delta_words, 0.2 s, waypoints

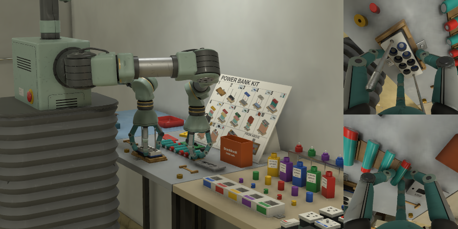R 87 557 1991, 0 100 0, 52 0 -86, 19, tips 0 -22 146, 13 9 144, -13 9 144. L -97 542 2027, 0 100 1, 86 -1 52, 75, tips 0 46 147, 39 -23 147, -39 -23 146. Base. Camera 577, 0 20 98, 100 1 0

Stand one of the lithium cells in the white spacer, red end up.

R left 3 up 16 away 5 close 14t500504498i499498499m501498499 L up 11 away 2 tipaway 0 open 1t500500500i500500500m500500500 B500500500
